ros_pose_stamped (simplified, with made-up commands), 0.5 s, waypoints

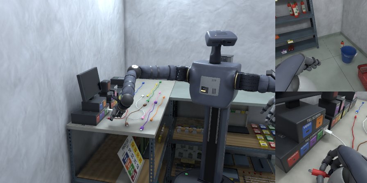R 551 -460 38, 28 -40 -87, -82 -57 0, 2, tips 18 33 107, 19 57 108, 7 44 65, -10 42 57, -22 42 52. L 400 361 200, 17 -47 -86, -94 -34 0, 96, tips 15 12 123, 21 -106 124, 4 -106 125, -13 -107 122, -28 -104 102. Base. Camera 1603 471 636, -79 -54 -29, -57 82 0
right_pose: {position: {x: 0.5506, y: -0.4600, z: 0.0376}, orientation: {x: 0.858, y: -0.446, z: 0.226, w: 0.115}}
right_gripper: {position: 0.0021}
right_thumb: {thumb_x: 0.0181, thumb_y: 0.0333, thumb_z: 0.1066}
right_index: {index_x: 0.0189, index_y: 0.0568, index_z: 0.1081}
right_middle: {middle_x: 0.0068, middle_y: 0.0440, middle_z: 0.0652}
right_ring: {ring_x: -0.0099, ring_y: 0.0425, ring_z: 0.0574}
right_little: {little_x: -0.0219, little_y: 0.0416, little_z: 0.0519}
left_pose: {position: {x: 0.4002, y: 0.3614, z: 0.1998}, orientation: {x: 0.792, y: -0.553, z: 0.213, w: 0.149}}
left_gripper: {position: 0.0960}
left_thumb: {thumb_x: 0.0150, thumb_y: 0.0120, thumb_z: 0.1231}
left_index: {index_x: 0.0211, index_y: -0.1057, index_z: 0.1242}
left_middle: {middle_x: 0.0040, middle_y: -0.1062, middle_z: 0.1253}
left_ring: {ring_x: -0.0126, ring_y: -0.1069, ring_z: 0.1215}
left_little: {little_x: -0.0282, little_y: -0.1044, little_z: 0.1022}
base: {forward: 0.0000, left: 0.0000, turn_left: 0.000}

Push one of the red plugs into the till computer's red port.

right_pose: {position: {x: 0.5647, y: -0.4955, z: 0.0214}, orientation: {x: 0.796, y: -0.550, z: 0.209, w: 0.143}}
right_gripper: {position: 0.0001}
right_thumb: {thumb_x: 0.0183, thumb_y: 0.0356, thumb_z: 0.1055}
right_index: {index_x: 0.0194, index_y: 0.0535, index_z: 0.1066}
right_middle: {middle_x: 0.0068, middle_y: 0.0440, middle_z: 0.0653}
right_ring: {ring_x: -0.0101, ring_y: 0.0427, ring_z: 0.0567}
right_little: {little_x: -0.0213, little_y: 0.0411, little_z: 0.0524}
left_pose: {position: {x: 0.4000, y: 0.3613, z: 0.1996}, orientation: {x: 0.792, y: -0.553, z: 0.213, w: 0.149}}
